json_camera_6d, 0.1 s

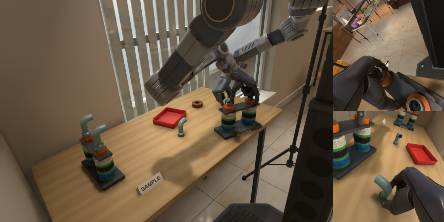R 305 -31 1087, 27 95 15, -85 31 -42, 9, tips 16 30 124, 16 62 126, 7 45 63, -10 42 57, -21 41 52. L 321 -40 879, 9 88 46, -98 1 18, 54, tips 15 -1 125, 16 -95 125, 6 -44 74, -10 -40 66, -21 -39 59. Base. Camera 534, -9 -88 -46
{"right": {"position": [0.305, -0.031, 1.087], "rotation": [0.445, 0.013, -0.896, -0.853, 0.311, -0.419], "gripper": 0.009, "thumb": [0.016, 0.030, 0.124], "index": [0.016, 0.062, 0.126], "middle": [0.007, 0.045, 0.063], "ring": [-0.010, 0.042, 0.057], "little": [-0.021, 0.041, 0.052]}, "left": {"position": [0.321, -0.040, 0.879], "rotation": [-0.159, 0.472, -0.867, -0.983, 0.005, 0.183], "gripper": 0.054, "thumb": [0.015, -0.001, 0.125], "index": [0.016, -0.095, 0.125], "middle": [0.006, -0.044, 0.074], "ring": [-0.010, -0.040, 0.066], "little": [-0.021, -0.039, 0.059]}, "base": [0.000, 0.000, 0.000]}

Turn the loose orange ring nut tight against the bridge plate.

{"right": {"position": [0.305, -0.031, 1.087], "rotation": [0.445, 0.013, -0.896, -0.853, 0.311, -0.419], "gripper": 0.000, "thumb": [0.016, 0.038, 0.122], "index": [0.017, 0.054, 0.123], "middle": [0.007, 0.045, 0.063], "ring": [-0.010, 0.042, 0.057], "little": [-0.021, 0.041, 0.051]}, "left": {"position": [0.299, -0.036, 0.873], "rotation": [-0.160, 0.470, -0.868, -0.983, 0.005, 0.183], "gripper": 0.053, "thumb": [0.015, -0.001, 0.125], "index": [0.015, -0.094, 0.125], "middle": [0.006, -0.044, 0.074], "ring": [-0.010, -0.041, 0.066], "little": [-0.021, -0.040, 0.059]}, "base": [0.000, 0.000, 0.000]}
